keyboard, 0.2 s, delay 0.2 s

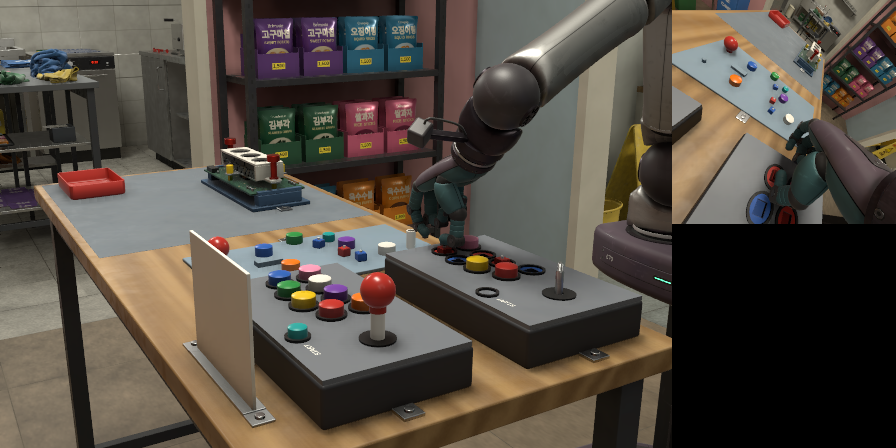R 132 314 991, 0 100 -2, -45 1 89, 18, tips 17 24 106, 17 72 108, 7 43 74, -10 41 65, -22 39 59. Camera 363, 0 28 96, 100 1 0

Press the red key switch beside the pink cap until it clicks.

> a27 f5 w33 q8 z10 thumb 0 6 -3
